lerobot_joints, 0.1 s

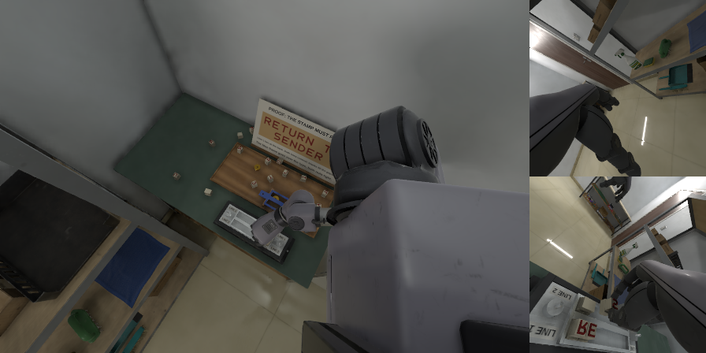R joints -47 4 119 43 -35 -81, 203 -212 890, 33 -9 -94, 61 78 14, 6, tips 14 32 124, 22 60 125, 5 45 63, -12 43 56, -28 39 51. L joints -34 5 123 146 57 -149, 276 281 932, -1 34 -94, -92 -37 -12, 96, tips 15 12 123, 26 -105 124, 5 -106 125, -16 -106 122, -40 -102 103. Torso joints 661. Base. Head -83 66. Camera 167 -59 1751, 5 -40 -91, -99 -12 0
{"right_j1.pos": -46.5, "right_j2.pos": 3.6, "right_j3.pos": 118.9, "right_j4.pos": 43.1, "right_j5.pos": -35.1, "right_j6.pos": -80.9, "right_grip.pos": 6, "right_thumb_x.pos": 14.0, "right_thumb_y.pos": 31.8, "right_thumb_z.pos": 123.7, "right_index_x.pos": 21.6, "right_index_y.pos": 59.6, "right_index_z.pos": 124.9, "right_middle_x.pos": 5.0, "right_middle_y.pos": 45.1, "right_middle_z.pos": 62.6, "right_ring_x.pos": -11.8, "right_ring_y.pos": 42.7, "right_ring_z.pos": 55.7, "right_little_x.pos": -27.6, "right_little_y.pos": 39.3, "right_little_z.pos": 51.3, "left_j1.pos": -34.4, "left_j2.pos": 4.5, "left_j3.pos": 123.2, "left_j4.pos": 145.9, "left_j5.pos": 57.2, "left_j6.pos": -149.0, "left_grip.pos": 100, "left_thumb_x.pos": 15.1, "left_thumb_y.pos": 12.0, "left_thumb_z.pos": 123.1, "left_index_x.pos": 25.9, "left_index_y.pos": -105.4, "left_index_z.pos": 124.4, "left_middle_x.pos": 5.0, "left_middle_y.pos": -106.2, "left_middle_z.pos": 125.3, "left_ring_x.pos": -16.1, "left_ring_y.pos": -106.2, "left_ring_z.pos": 121.7, "left_little_x.pos": -39.7, "left_little_y.pos": -102.0, "left_little_z.pos": 103.2, "t1.pos": 661.0, "forward.pos": 0.0, "left.pos": 0.0, "turn_left.pos": 0.0, "pan.pos": -83.2, "tilt.pos": 66.0}

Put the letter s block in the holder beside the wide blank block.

{"right_j1.pos": -45.5, "right_j2.pos": 3.7, "right_j3.pos": 115.8, "right_j4.pos": 45.4, "right_j5.pos": -33.0, "right_j6.pos": -81.7, "right_grip.pos": 0, "right_thumb_x.pos": 16.8, "right_thumb_y.pos": 44.0, "right_thumb_z.pos": 120.0, "right_index_x.pos": 20.6, "right_index_y.pos": 47.3, "right_index_z.pos": 120.4, "right_middle_x.pos": 5.0, "right_middle_y.pos": 44.9, "right_middle_z.pos": 63.0, "right_ring_x.pos": -11.5, "right_ring_y.pos": 42.0, "right_ring_z.pos": 56.4, "right_little_x.pos": -27.3, "right_little_y.pos": 39.4, "right_little_z.pos": 51.3, "left_j1.pos": -34.4, "left_j2.pos": 4.5, "left_j3.pos": 123.2, "left_j4.pos": 145.9, "left_j5.pos": 57.2, "left_j6.pos": -149.0, "left_grip.pos": 100, "left_thumb_x.pos": 15.0, "left_thumb_y.pos": 12.0, "left_thumb_z.pos": 123.1, "left_index_x.pos": 25.9, "left_index_y.pos": -105.4, "left_index_z.pos": 124.4, "left_middle_x.pos": 5.0, "left_middle_y.pos": -106.2, "left_middle_z.pos": 125.3, "left_ring_x.pos": -16.1, "left_ring_y.pos": -106.4, "left_ring_z.pos": 121.7, "left_little_x.pos": -39.7, "left_little_y.pos": -102.0, "left_little_z.pos": 103.2, "t1.pos": 661.0, "forward.pos": -0.1, "left.pos": -0.1, "turn_left.pos": 0.0, "pan.pos": -83.2, "tilt.pos": 65.9}
